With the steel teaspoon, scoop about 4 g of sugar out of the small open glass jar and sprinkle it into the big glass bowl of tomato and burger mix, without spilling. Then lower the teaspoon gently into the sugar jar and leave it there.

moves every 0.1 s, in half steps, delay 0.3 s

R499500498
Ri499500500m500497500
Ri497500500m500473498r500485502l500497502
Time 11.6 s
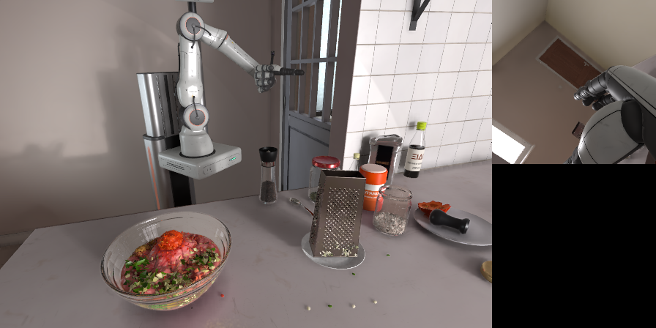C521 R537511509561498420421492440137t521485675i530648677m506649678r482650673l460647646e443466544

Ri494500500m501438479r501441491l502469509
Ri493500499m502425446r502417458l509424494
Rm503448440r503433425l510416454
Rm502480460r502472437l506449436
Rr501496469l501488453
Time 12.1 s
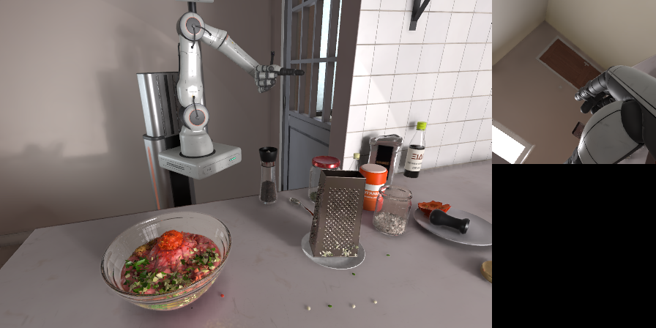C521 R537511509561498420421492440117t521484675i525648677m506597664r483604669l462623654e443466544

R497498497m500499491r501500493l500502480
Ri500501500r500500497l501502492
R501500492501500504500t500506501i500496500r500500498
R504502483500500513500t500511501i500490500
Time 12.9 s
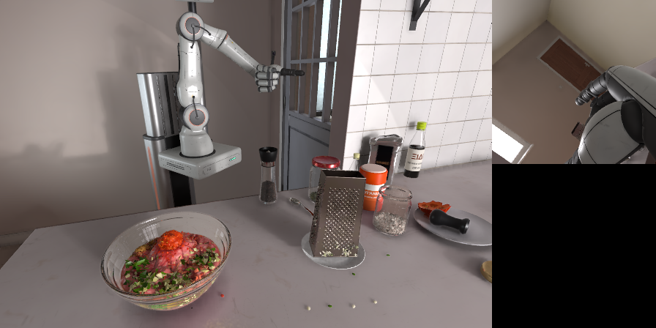C521 R538511507561502420421487440084t522493676i522635678m509562606r486557594l470556585e442466543

R510510457504498536500t500512500i500489500
R507512457503498537500t500511500i500488494
R506516458503498537500t500509498i500488488
R506516458503498537500t500509492i501489480
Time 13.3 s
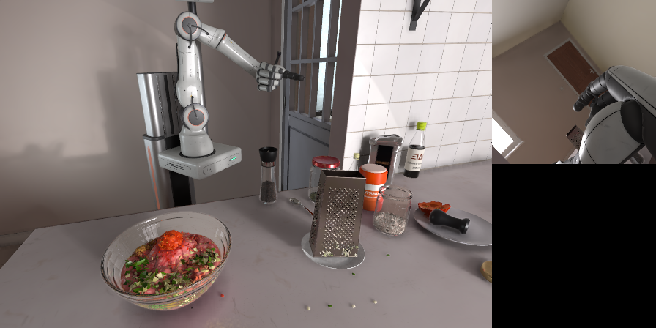C521 R540514500559516421426472439060t522510677i522620678m509562606r486557594l470556585e439465542

R506516458503496537500t500510485i501490485
R504518459506494537500t500506488i502490492
R504520459504494536500t500504490i501490498
R503522461504494536500t502508492i501494500
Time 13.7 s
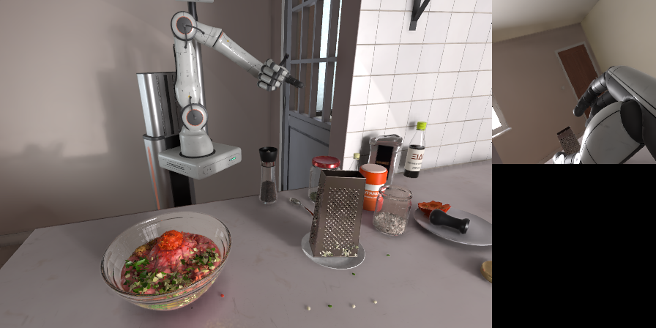C521 R542519491554533423438454437037t522524671i523602660m509562606r486557594l470556585e436465541

R503522461504494536500t502512494i501495500
R500522460506492537500i501496500
R499524462506490537500t501507499i500497500
R500524463506490534500t501503500
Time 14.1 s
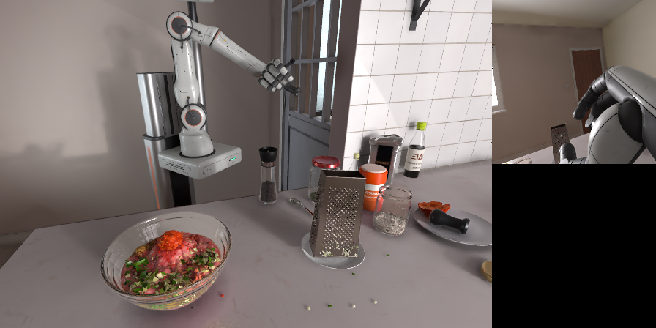C521 R543524482546550427455442432022t523533657i524592657m509561606r486557594l470556585e433466541

R501522465505488533500
R501524465506486534500t500502500
R498524464506486534500t499500499i500498499
R500522466505486533500t500502498i501495498m500500497r500501497l500500498
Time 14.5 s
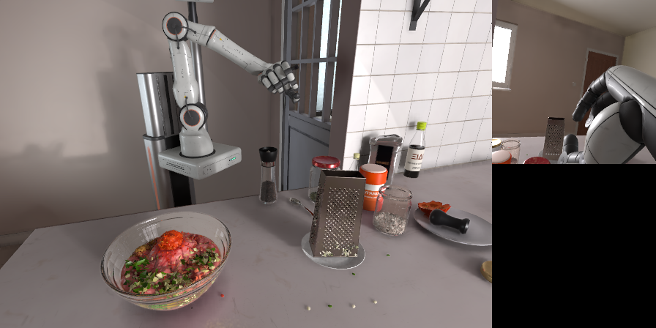C521 R543531474535564432477436427012t525542655i525589657m509561606r486557594l470556585e430466542

R501522467503484531500t500500499i500499499m500501500r500501500l501500500
R501524467503482531500t500503499i500498499m500500499r500500499l500500499
R501522467505480530500t500501501i499502501m500500502r500500502l500500501
R504520468505478530500r500500501
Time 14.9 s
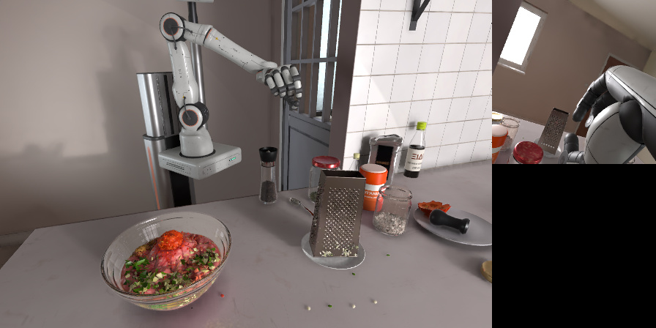C521 R543537466524575438502436423009t524544654i525587656m509561604r486557592l470556584e428466543

R507518468504476529500
R507518468502474527500
R508516469502474524500
R511514470501472523500
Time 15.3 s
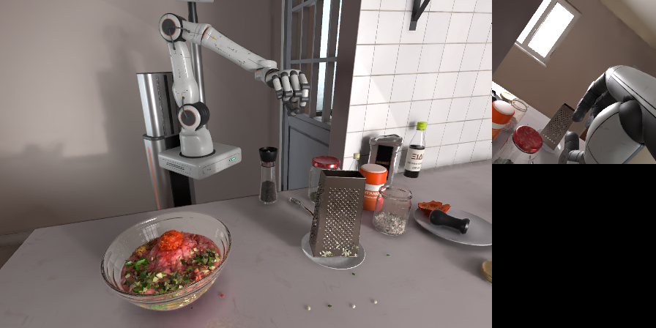C521 R543542460515582444528443423009t524545654i525589657m509561605r486557594l469556585e427466545

R514510467500470521500
R515508466500470518500
R518504466499468517500
R521502466497466515500
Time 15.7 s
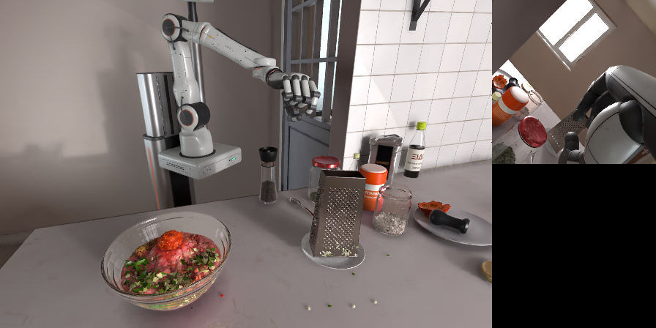C521 R545546453510585448554452431009t524545655i525589657m509561605r486557594l469556585e429466546

R524500463496466511500
R527498461495466510500
R527498458497464508500
R530496455497462505500
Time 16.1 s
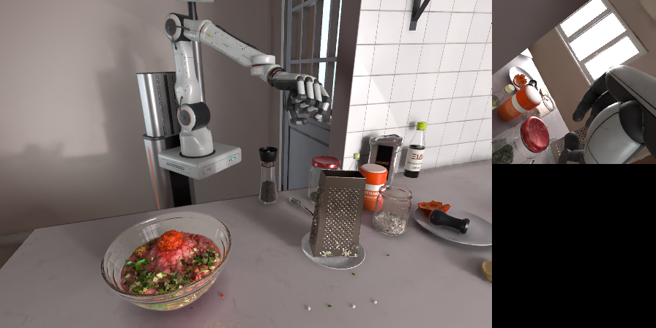C521 R550548445511586450575460447009t524545655i525589657m509561605r486557594l469556585e434466544

R530494453495462504500
R530496453497464503500
R528498450498464501500
R525504447498462501500
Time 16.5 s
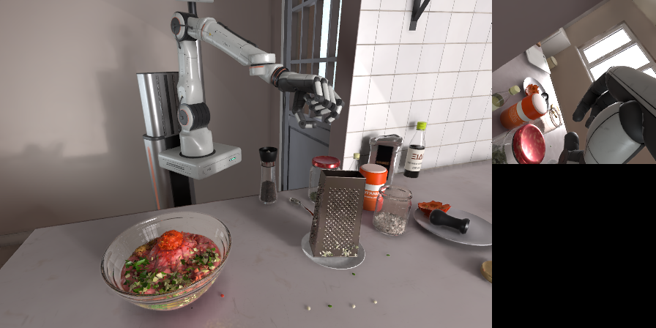C521 R556549436519585451588464471009t524545655i525589657m509561605r486557594l469556585e443466537

R520510446497462500500
R512518447500464500500
R504524449501464502500
R497532450500464503500
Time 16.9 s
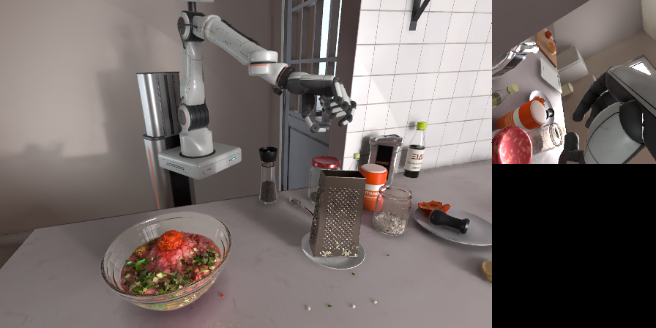C521 R563550425529585456594466497009t524545655i525589657m509561605r486557594l469556585e452468524

R489544451501464504500
R482554452504464507500
R475566456508468512500
R471576457509470516500
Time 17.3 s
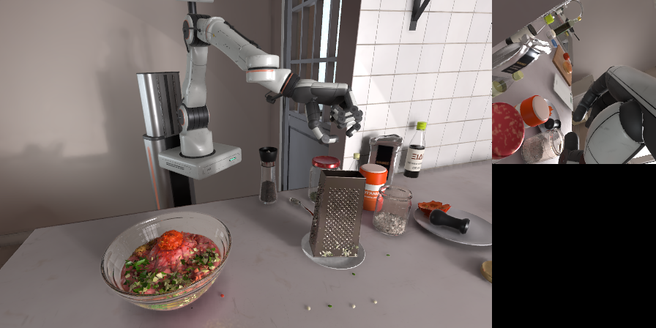C521 R564556415538586465592468523009t524545655i525589657m509561605r486557594l469556585e459475506

R470582462510474521500
R471586467511480525500
R478578474508486525500
R483566480506492522500
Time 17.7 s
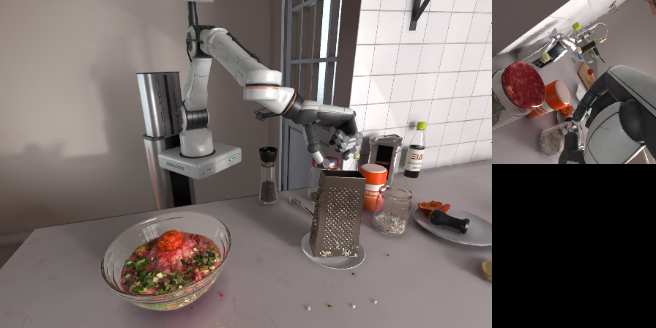C521 R558572406536591480586476544009t524545655i525589657m509561605r486557594l469556585e465490487

R490544488503496516500
R493528492502498511500
R497514497
hold
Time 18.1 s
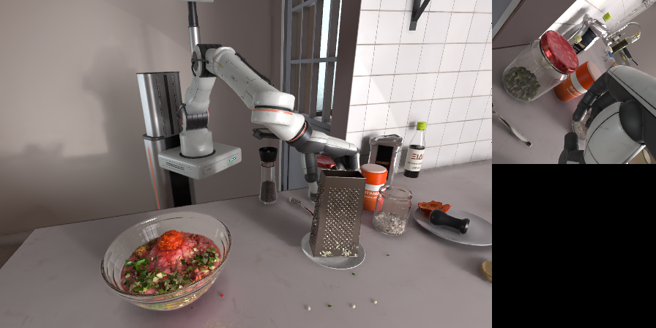C521 R553589401522597489585487551009t524545655i525589657m509561605r486557594l469556585e470502477

R500498503498500501500
hold
hold
R497500503501502502500
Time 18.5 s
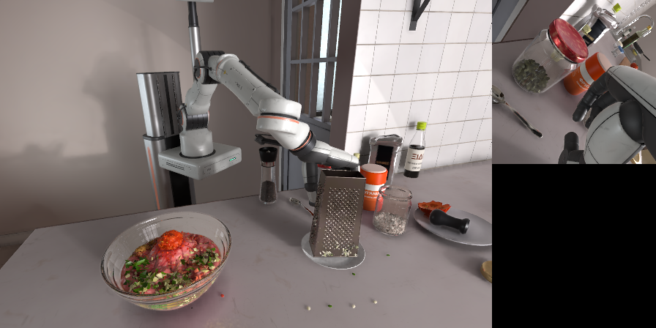C521 R552592400518598490585490552009t524545655i525589657m509561605r486557594l469556585e471504476

R494506505502502506500
R489518509506502513500
R485530513510502518500
R486538512510504518500
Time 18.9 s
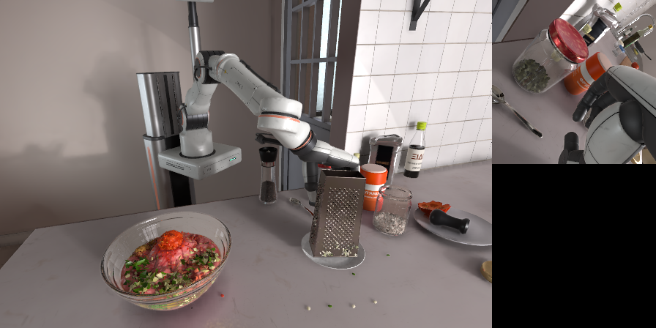C521 R551592400516598490585491551009t524545655i525589657m509561605r486557594l469556585e471504476

R487540509507502515500
R492536507505500509500
R497528503
R498522501
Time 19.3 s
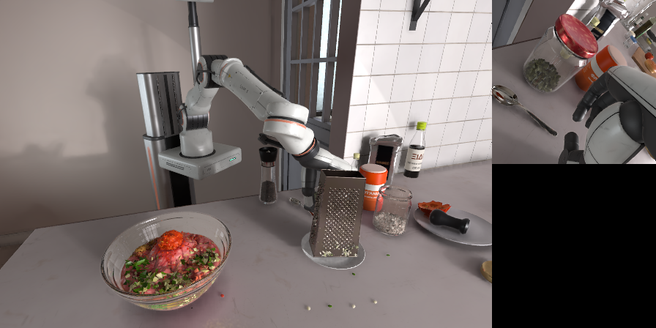C521 R548600403504600497587498549009t524545655i525589657m509561605r486557594l469556585e474510473

R498518501
R498514501
R498510501
hold
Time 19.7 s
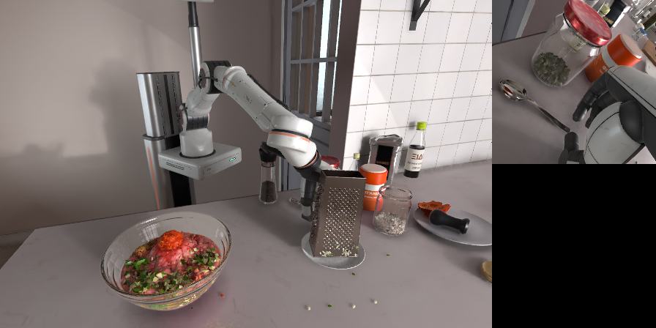C521 R547606403501600499587500549009t524545655i525589657m509561605r486557594l469556585e475512472

R498500501
hold
hold
hold
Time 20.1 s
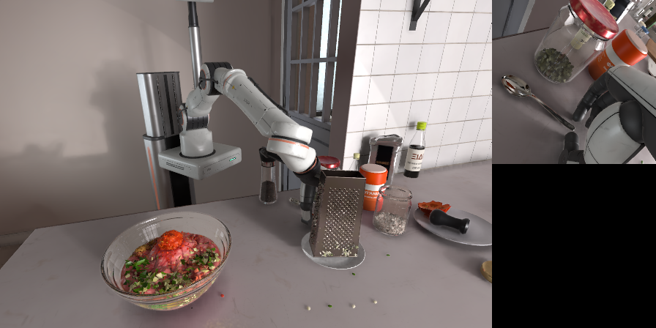C521 R547608403501600498587500549009t524545655i525589657m509561605r486557594l469556585e475513472

hold
R498496504
hold
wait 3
R498500501
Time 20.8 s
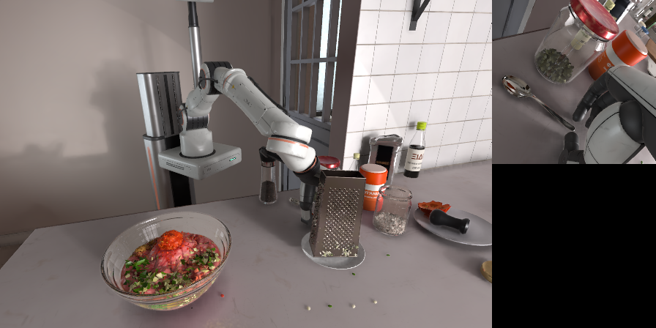C521 R547608403501600498587500549009t524545655i525589657m509561605r486557594l469556585e475512472

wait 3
Rt500505500i501495500
hold
Rt500504500i501495500
Rt500503500i500495500
Ri500495500
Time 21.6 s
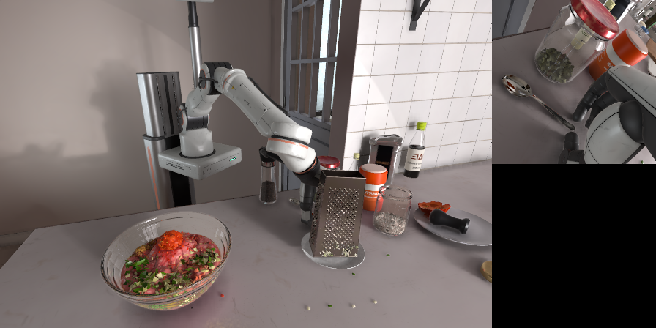C521 R547608403501600498587500549005t524548655i525586657m509561605r486557594l469556585e475513472

Rt500503500i500495500
Rt500503500i501495500
Rt500504500i501494500
Rt500504500
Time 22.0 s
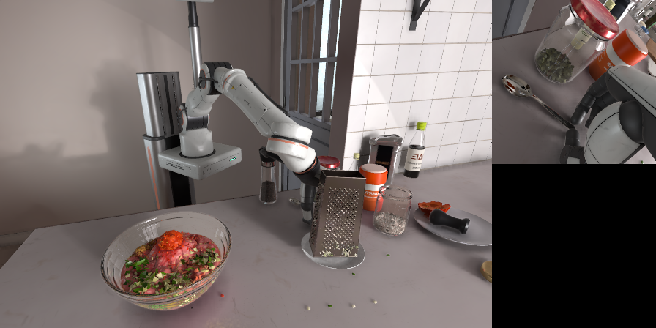C521 R547608403501600498587500549000t524551655i526581657m509561605r486557594l469556585e475513472

Rt500500499i500499499
Rt501504497i501496496m500501498r500500498l501500499
Rt501507496i501492495m500500495r500500496l501500496
Rt501510495i501490494r500500496
